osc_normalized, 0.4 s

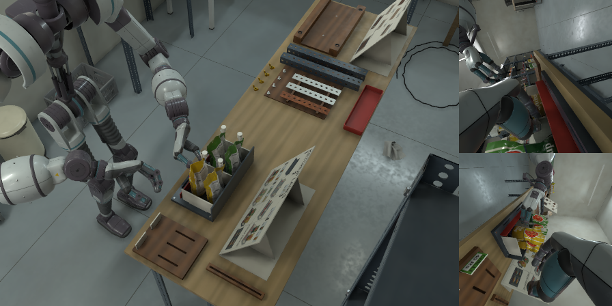R 577 -265 196, 84 -14 -52, 17 99 1, 34, tips 21 31 153, 30 85 154, 5 85 154. L 610 -3 62, 93 -7 -35, 5 100 -8, 0, tips 21 -47 153, 30 -65 155, 5 -67 154. Base. Camera 1216 -812 1499, -30 51 -81, 87 50 -1

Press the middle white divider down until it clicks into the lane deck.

[0.000, 0.000, 0.000, 0.000, 0.000, 0.000, 0.42, 0.000, 0.000, 0.000, 0.000, 0.000, 0.000, 0.000, 0.000, 0.000, 0.004, 0.000, -0.017, 0.000, 0.000, 0.000, 1.00, 0.000, 0.000, 0.000, 0.000, 0.000, 0.000, 0.000, 0.000, 0.000, 0.000, 0.000, 0.000]
